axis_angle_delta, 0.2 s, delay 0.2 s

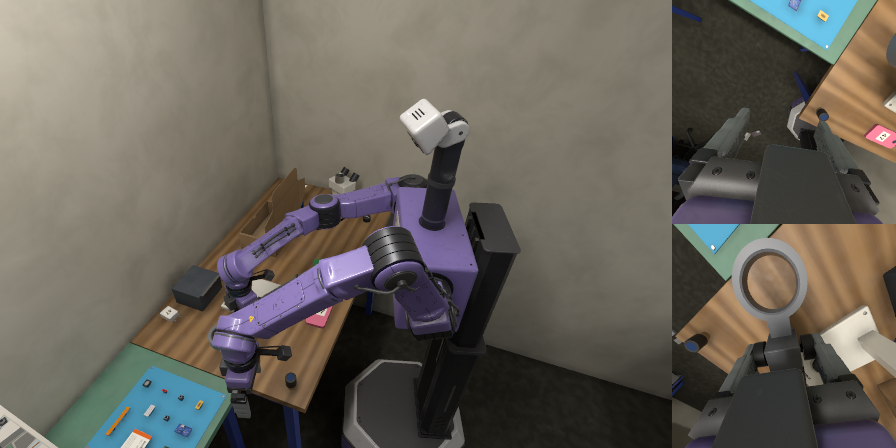R 556 111 132, 0 0 -100, 72 -69 0, 76. L 471 380 227, 0 0 -100, 0 -100 0, 94. Base. Camera 262 822 1084, 4 -77 -63, -100 -6 2

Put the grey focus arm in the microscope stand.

right position: 2.0 -3.4 4.4; rotation: 0.00 0.01 1.00 34.5; gripper: 6.6
left position: 0.0 0.0 0.0
base: 0.0 0.0 0.0
